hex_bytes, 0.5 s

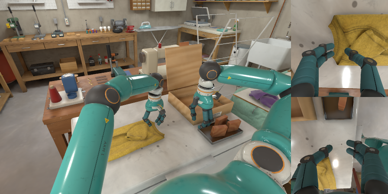R 228 448 515, 0 100 0, 40 0 -91, 35, tips 0 -27 145, 12 25 146, -12 25 147. L 41 525 594, 0 100 0, -91 0 -41, 25, tips 0 22 145, 12 -21 146, -12 -21 146. Base. Camera 1424, 0 53 85, 100 0 0

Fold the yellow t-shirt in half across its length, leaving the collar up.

800800800800800800B988008008008008008008008008007FE8068317D47EE7D9CC2800800800800800800800800800800800800
